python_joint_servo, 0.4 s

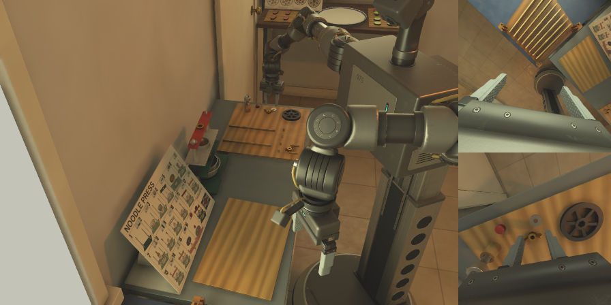R joints 93 102 -147 70 -38 16 15, 102 -785 60, 0 0 -100, -78 63 0, 43. L joints -40 141 45 95 -78 36 134, 516 391 472, 0 0 -100, 0 -100 0, 110. Torso joints 834. Base. Camera 831 888 1168, -22 -76 -61, -95 31 -4
right.servo_j([1.630, 1.774, -2.561, 1.213, -0.667, 0.271, 0.261])
right.gripper.move(0.043)
left.servo_j([-0.695, 2.469, 0.778, 1.650, -1.362, 0.630, 2.344])
left.gripper.move(0.110)
torso.move(0.834)
base.move(0.000, 0.000, 0.000)

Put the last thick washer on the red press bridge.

right.servo_j([1.148, 1.598, -2.587, 1.153, -0.145, 0.421, 0.598])
left.servo_j([-0.694, 2.466, 0.779, 1.655, -1.362, 0.628, 2.348])
